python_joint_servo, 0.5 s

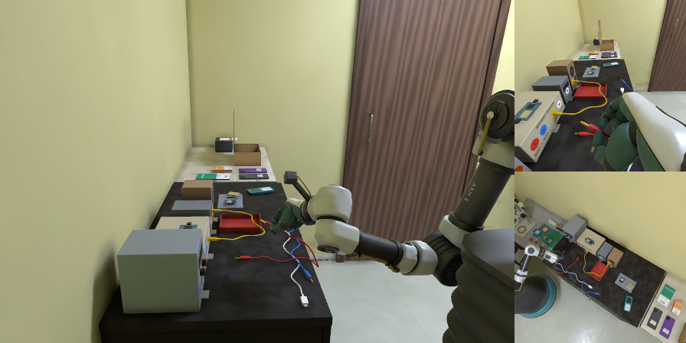R joints 5 7 108 -46 -89 114, 436 -411 135, 61 -29 -74, -33 -94 9, 0, tips 19 35 107, 19 55 108, 7 45 63, -11 43 56, -22 42 51. Torso joints 457. Base. Camera 624 378 538, -18 -94 -30, -98 18 1
arm.servo_j([0.090, 0.126, 1.884, -0.804, -1.548, 1.983])
arm.gripper.move(0.000)
arm.move_thumb(0.019, 0.035, 0.107)
arm.move_index(0.019, 0.055, 0.108)
arm.move_middle(0.007, 0.045, 0.063)
arm.move_ring(-0.011, 0.043, 0.056)
arm.move_little(-0.022, 0.042, 0.051)
torso.move(0.457)
base.move(0.000, 0.000, 0.000)

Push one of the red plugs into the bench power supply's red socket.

arm.servo_j([0.359, 0.084, 1.450, -0.615, -1.527, 1.735])
arm.move_thumb(0.020, 0.042, 0.103)
arm.move_index(0.020, 0.048, 0.104)
